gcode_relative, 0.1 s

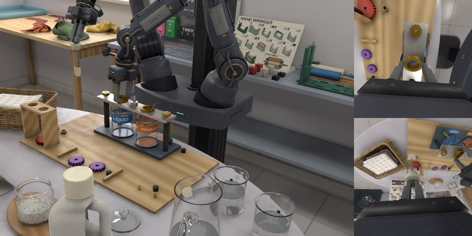R 379 -303 1072, 49 10 -87, -19 98 0, 9. L 380 -61 902, 1 -10 -100, -100 2 -2, 49. Base. Camera 1292 822 1385, -75 -52 -41, -59 81 5

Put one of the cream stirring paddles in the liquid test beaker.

T1 G91 G1 X0.0 Y0.0 Z0.0 A0.0 B0.0 C0.0 S0.4
T2 G91 G1 X0.1 Y0.5 Z10.0 A1.2 B0.2 C0.0 S39.5
